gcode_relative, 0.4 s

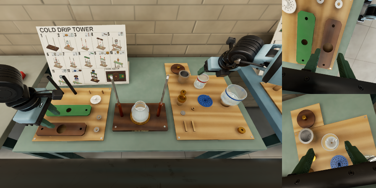R 606 -321 133, 44 1 -90, 0 -100 -1, 76. L 377 329 123, 0 -1 -100, -100 0 0, 42. Base. Head 0 55. Camera 179 0 569, 57 0 -82, 0 -100 0

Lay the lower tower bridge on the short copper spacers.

T2 G91 G1 X0.2 Y-0.7 Z0.2 A-0.1 B0.1 C-0.5 S80.4
